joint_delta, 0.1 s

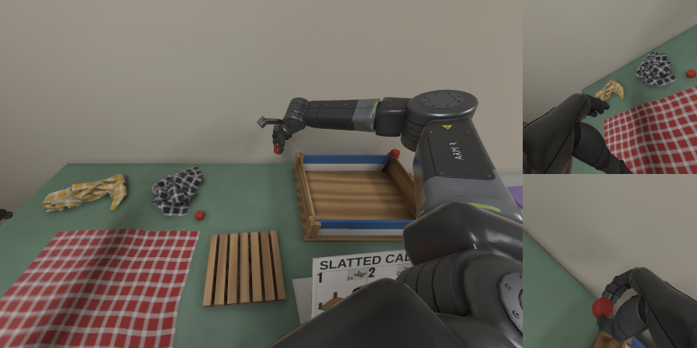R joints 99 53 -114 84 64 -50 60, 593 -360 162, 0 0 -100, 97 -25 0, 27, tips 16 24 124, 25 67 126, 7 65 125, -10 43 56, -22 42 51. L joints 77 82 -56 123 81 -76 31, 401 338 313, 0 0 -100, -98 17 0, 96, tips 15 12 123, 21 -106 124, 4 -106 125, -13 -107 122, -28 -104 102. Torso joints 391. Base. Head -25 45. Camera 65 -34 626, 64 -30 -71, -42 -91 0

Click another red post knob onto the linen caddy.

R516527480493505496503485t505533488i496479493m500487495r500500500l500500500 L500500500500500499500500 B500500500
